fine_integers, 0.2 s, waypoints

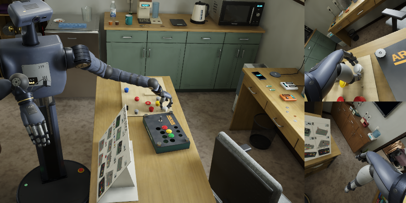R 500 -34 352, 0 0 -100, 97 26 0, 96, tips 15 -12 123, 21 106 124, 4 106 125, -13 107 122, -28 104 102. L 96 763 41, 0 0 -100, 6 -100 0, 34, tips 15 -22 125, 24 -72 125, 6 -71 125, -10 -40 66, -21 -39 59. Base. Camera 1470 -32 1130, -74 38 -55, 41 91 7
49973,-3394,35228,19094,24912,39,9600,1495,-1206,12306,2111,10565,12424,395,10632,12532,-1254,10668,12163,-2814,10436,10223,9620,76337,4053,31386,891,-55,3403,1500,-2224,12471,2366,-7164,12517,614,-7090,12535,-990,-4033,6572,-2148,-3879,5921,0,0,0

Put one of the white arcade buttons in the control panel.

49950,-3387,35224,19096,24912,39,9600,1492,-1200,12307,2112,10562,12425,393,10631,12533,-1256,10666,12164,-2815,10434,10224,9626,76355,3806,31410,745,-49,1523,1549,-3021,12300,2367,-6707,12518,613,-6520,12537,-991,-4035,6480,-2137,-3930,5821,-6,3,12
